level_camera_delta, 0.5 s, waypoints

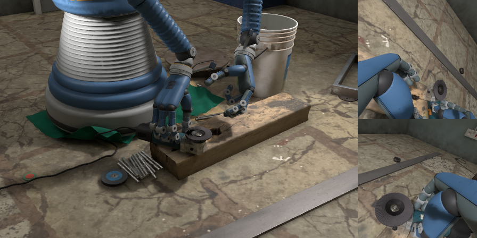R 19 820 1348, 18 97 -16, -61 -2 -79, 43, tips 23 44 195, 37 109 199, 8 117 199, -22 126 194. L 175 734 1492, -80 31 -51, -56 -68 47, 116, tips 26 -3 198, 42 -146 200, 11 -146 200, -18 -64 106. Camera 976, 1 49 87, 100 -1 0

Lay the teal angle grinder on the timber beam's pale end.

R500500502499501500499t502499502i500500500m499497501r500498500 L500499500500500500501t500501500i500499500m500499500r500500500
